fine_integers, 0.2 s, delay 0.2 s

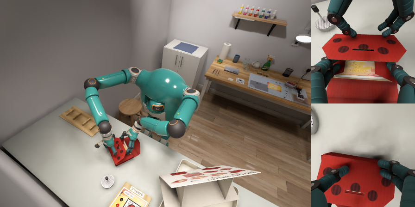R 529 -95 51, 2 4 -100, -29 -96 -4, 61, tips 0 -38 137, 12 37 138, -12 43 139. L 460 -47 46, 59 -28 -76, -48 -88 -5, 102, tips 0 61 146, 12 -58 146, -12 -59 146. Base. Camera 857 366 981, -66 -32 -68, -50 86 7
52918,-9523,5134,-30689,4552,-274,6133,0,-3835,13746,1152,3747,13774,-1152,4267,13857,45993,-4691,4633,27405,-7204,10343,10220,0,6060,14571,1152,-5841,14641,-1151,-5897,14642,0,0,0

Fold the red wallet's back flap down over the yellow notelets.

52647,-9694,3920,-30582,4577,-298,6613,0,-3854,13701,1152,3769,13776,-1152,5059,14181,44857,-4176,5178,27482,-7381,10433,10088,0,5952,14576,1151,-5881,14629,-1151,-5902,14740,2,4,2
